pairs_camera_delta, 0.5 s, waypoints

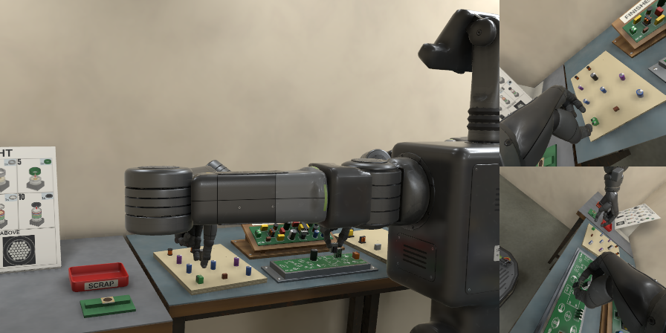R 206 187 1331, -8 98 18, -92 0 -39, 5, tips 15 31 124, 16 59 125, 7 45 63, -10 43 56, -22 42 51. L -109 202 1197, -6 98 19, 48 19 -86, 14, tips 15 -26 124, 16 -68 125, 6 -43 74, -10 -40 66, -21 -39 60. Camera 1301, 6 -98 -19

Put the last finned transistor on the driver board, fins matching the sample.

R: position x=+1 y=+1 z=+1 grip=-5 thumb thumb_x=+2 thumb_y=+16 thumb_z=-5 index index_x=+2 index_y=-16 index_z=-6 middle middle_x=+0 middle_y=+0 middle_z=+0 ring ring_x=+0 ring_y=+0 ring_z=+0 little little_x=+1 little_y=-1 little_z=+0 | L: position x=+0 y=-1 z=+1 grip=+1 thumb thumb_x=+0 thumb_y=+0 thumb_z=+0 index index_x=+0 index_y=+0 index_z=+0 middle middle_x=+0 middle_y=+0 middle_z=+0 ring ring_x=+0 ring_y=+0 ring_z=-1 little little_x=+0 little_y=+0 little_z=+0
